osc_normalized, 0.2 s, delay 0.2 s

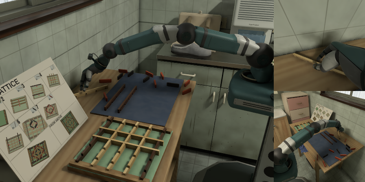R 813 304 39, 6 58 -81, 86 -45 -26, 7, tips 15 31 124, 15 62 126, 6 44 74. Base. Camera 24 1308 662, 39 -80 -45, -90 -45 1

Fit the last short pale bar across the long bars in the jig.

[0.000, 0.001, -0.029, 0.000, 0.000, 0.000, 0.86, 0.000, 0.000, 0.000, 0.000, 0.000, 0.000, 0.000, 0.000, 0.000, 0.000, 0.000, 0.000]
